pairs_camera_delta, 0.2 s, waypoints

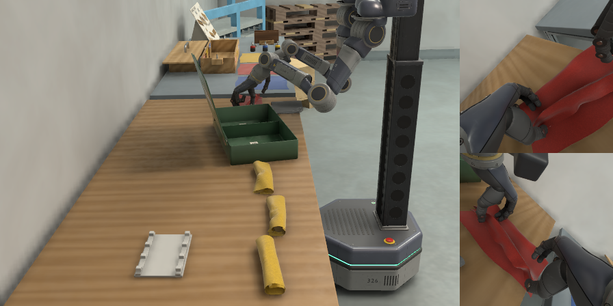R 126 -290 2406, -17 92 36, -98 -10 -19, 40, tips 15 19 125, 24 74 126, 6 75 126, -10 40 66, -21 40 59. L 62 -198 2266, 4 92 38, 97 6 -24, 36, tips 15 -21 125, 24 -72 125, 6 -72 125, -10 -40 66, -21 -39 60. Base. Camera 1542, -4 -92 -38

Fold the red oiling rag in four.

R: position x=+0 y=+0 z=+0 rotation rx=+0.1 ry=+0.0 rz=-0.1 grip=-1 thumb thumb_x=+0 thumb_y=+0 thumb_z=+1 index index_x=+0 index_y=+0 index_z=+0 middle middle_x=+0 middle_y=+0 middle_z=+0 ring ring_x=+0 ring_y=+0 ring_z=+0 little little_x=-1 little_y=+0 little_z=-1 | L: position x=+2 y=+1 z=+1 rotation rx=+0.0 ry=+0.1 rz=-0.2 grip=+4 thumb thumb_x=+0 thumb_y=+4 thumb_z=+0 index index_x=+0 index_y=-5 index_z=+1 middle middle_x=+0 middle_y=-5 middle_z=+0 little little_x=+0 little_y=+0 little_z=+0 | base forward=+0 left=+0 turn_left=+0.0
